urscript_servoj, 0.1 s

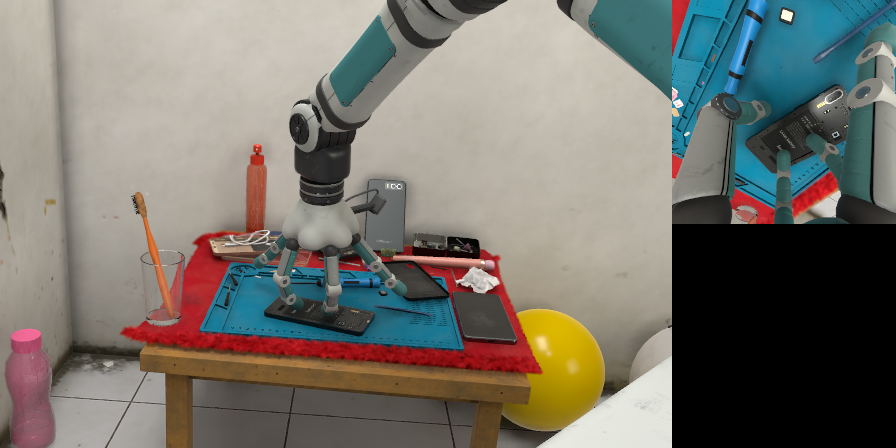R joints 11 53 77 -7 46 -124, 704 -143 33, 6 -10 -99, -47 88 -12, 58, tips 0 -37 147, 109 -35 132, 22 29 146, -22 29 146, -110 -36 132. Torso joints 157. Camera -4 525 460, 68 -66 -31, -68 -73 6
servoj([0.1851, 0.9307, 1.3411, -0.1239, 0.7987, -2.1639])
rq_move(162)
set_thumb([0.000, -0.037, 0.147])
set_index([0.109, -0.035, 0.132])
set_middle([0.022, 0.029, 0.146])
set_ring([-0.022, 0.029, 0.146])
set_little([-0.110, -0.036, 0.132])
set_torso([0.157])

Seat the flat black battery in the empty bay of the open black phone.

servoj([0.1833, 0.9285, 1.3444, -0.1298, 0.7942, -2.1581])
rq_move(161)
set_index([0.114, -0.037, 0.128])
set_middle([0.022, 0.030, 0.147])
set_ring([-0.022, 0.030, 0.147])
set_little([-0.114, -0.037, 0.128])
